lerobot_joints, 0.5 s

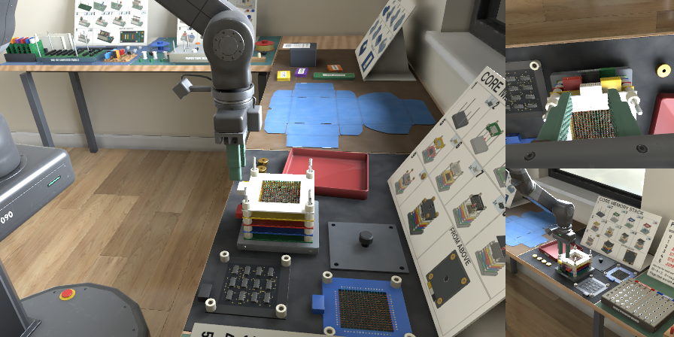R joints -16 45 84 0 51 7, 576 79 879, 0 0 -100, -15 99 0, 38. Torso joints 453. Base. Camera 789 -516 1241, -26 83 -50, 96 27 -4
{"j1.pos": -15.8, "j2.pos": 45.5, "j3.pos": 84.1, "j4.pos": 0.1, "j5.pos": 50.6, "j6.pos": 7.4, "grip.pos": 34, "t1.pos": 453.4, "forward.pos": 0.0, "left.pos": 0.0, "turn_left.pos": 0.0}

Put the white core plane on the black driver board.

{"j1.pos": -15.9, "j2.pos": 46.8, "j3.pos": 84.2, "j4.pos": 0.3, "j5.pos": 49.0, "j6.pos": 7.3, "grip.pos": 34, "t1.pos": 453.4, "forward.pos": 0.0, "left.pos": 0.0, "turn_left.pos": 0.0}
